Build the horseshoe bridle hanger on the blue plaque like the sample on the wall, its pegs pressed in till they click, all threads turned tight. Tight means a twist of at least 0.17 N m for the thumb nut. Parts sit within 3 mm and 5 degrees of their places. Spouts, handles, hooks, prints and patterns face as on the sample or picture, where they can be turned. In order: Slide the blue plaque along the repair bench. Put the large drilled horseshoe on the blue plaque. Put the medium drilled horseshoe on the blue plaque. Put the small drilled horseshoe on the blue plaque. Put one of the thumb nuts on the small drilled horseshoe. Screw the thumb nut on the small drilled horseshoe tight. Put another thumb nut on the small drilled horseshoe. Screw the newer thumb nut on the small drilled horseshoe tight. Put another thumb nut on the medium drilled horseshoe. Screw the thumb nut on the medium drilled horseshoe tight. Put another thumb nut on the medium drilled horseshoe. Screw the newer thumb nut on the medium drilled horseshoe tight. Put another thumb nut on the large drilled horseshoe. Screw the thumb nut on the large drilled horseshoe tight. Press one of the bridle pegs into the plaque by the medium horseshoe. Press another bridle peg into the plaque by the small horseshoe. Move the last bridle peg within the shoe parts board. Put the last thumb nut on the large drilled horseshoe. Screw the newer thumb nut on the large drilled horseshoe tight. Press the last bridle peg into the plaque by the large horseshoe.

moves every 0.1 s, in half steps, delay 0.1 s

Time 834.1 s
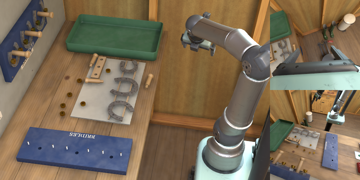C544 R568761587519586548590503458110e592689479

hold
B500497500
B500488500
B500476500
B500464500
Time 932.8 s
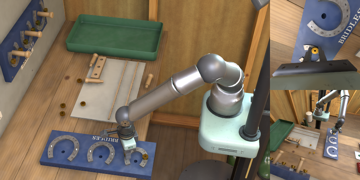C544 R492831502500600500470500595033e564718507

hold
R501500502500492500500
R501500502500454500500
R500500500500412500500
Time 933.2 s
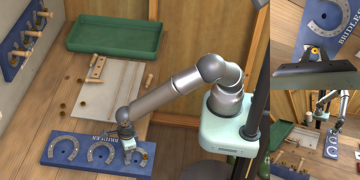C544 R492831502500600500463500593033e563718508

R500500500500394500500
R500500500500392500500
R500500500500392500500
R500500500500392500500
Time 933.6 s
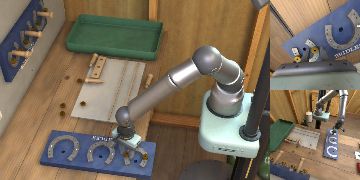C544 R492831502500600500407500538033e559714516

R500500500500392500500
R500500500500392500500
R500500500499392498500
R500500500499392498500
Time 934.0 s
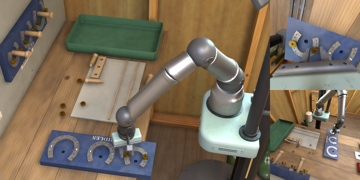C544 R492831502500600500415500447033e555711523

R500500500500392500500
R500500500500394500500
R500500500500392500500
R500500500500392500500e486498526
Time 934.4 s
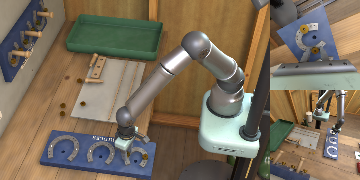C544 R492831502500600500472500404033e551710531

R500500500499392498500
R499500498499392498500
R500500500500392500500
R502500499500392500500
